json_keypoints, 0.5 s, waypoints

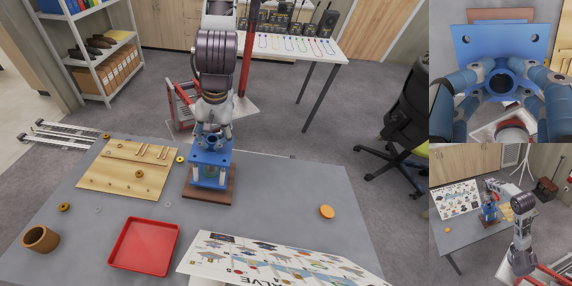R 719 -224 1015, -1 0 -100, -57 -82 0, 13, tips 19 -13 145, 18 16 146, -18 14 145, -18 -13 146. Base. Camera 1062 -397 1422, -60 31 -73, 43 90 4
{"arm": {"points": [719.6, -224.6, 1135.3, 728.0, -210.7, 1015.3, 709.5, -237.6, 1015.3], "thumb": [19.3, -12.9, 145.3], "index": [18.4, 15.7, 146.0], "middle": [-18.4, 14.5, 145.2], "ring": [-18.4, -12.5, 145.7]}, "base": [0.0, 0.0, 0.000]}

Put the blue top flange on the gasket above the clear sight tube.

{"arm": {"points": [719.7, -224.6, 1123.3, 724.5, -215.9, 1003.3, 713.3, -232.5, 1003.3], "thumb": [18.2, 8.6, 133.7], "index": [20.4, -18.3, 127.0], "middle": [-16.4, -15.5, 128.2], "ring": [-16.4, 19.5, 126.7]}, "base": [-0.1, -0.1, 0.000]}
